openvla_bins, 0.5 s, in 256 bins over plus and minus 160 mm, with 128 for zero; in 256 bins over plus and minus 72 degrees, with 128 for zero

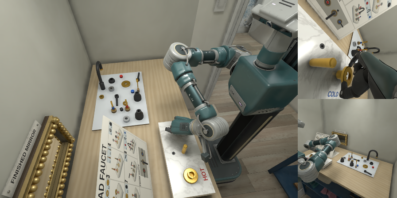R 139 146 719, 12 20 97, -99 -7 13, 30, tips 16 17 110, 15 78 111, 6 45 63, -10 43 56, -22 42 51. Base. Camera 717, -2 -67 -74

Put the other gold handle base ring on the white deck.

129 133 132 128 128 128 40 128 128 128 128 128 128 128 128 128 128 128 128 128 128 128 128 128 128
